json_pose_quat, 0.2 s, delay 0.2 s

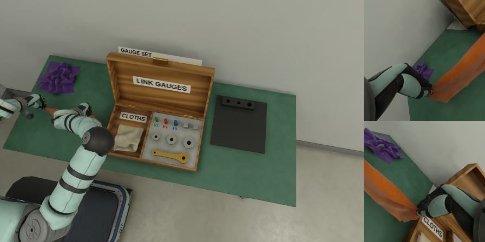R 504 -100 154, 0 1 -100, 100 1 0, 0, tips 12 31 106, 18 41 105, 7 43 106. L 502 135 154, 0 0 -100, -100 0 0, 0, tips 13 -30 105, 18 -40 105, 6 -41 106. Base. Camera 196 -626 1107, 35 7 -93, 20 -98 0
{"right": {"position": [0.504, -0.100, 0.154], "rotation": [0.002, -0.705, -0.709, -0.002], "gripper": 0.000, "thumb": [0.012, 0.031, 0.106], "index": [0.018, 0.041, 0.105], "middle": [0.007, 0.043, 0.106]}, "left": {"position": [0.502, 0.135, 0.154], "rotation": [0.001, -0.707, 0.707, -0.001], "gripper": 0.000, "thumb": [0.013, -0.030, 0.105], "index": [0.018, -0.040, 0.105], "middle": [0.006, -0.041, 0.106]}, "base": [0.000, 0.000, 0.000]}

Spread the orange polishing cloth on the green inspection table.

{"right": {"position": [0.502, -0.101, 0.147], "thumb": [0.016, 0.062, 0.092], "index": [0.015, 0.024, 0.097], "middle": [0.004, 0.032, 0.101]}, "left": {"position": [0.501, 0.136, 0.148], "thumb": [0.015, -0.058, 0.093], "index": [0.015, -0.024, 0.097], "middle": [0.004, -0.032, 0.101]}}
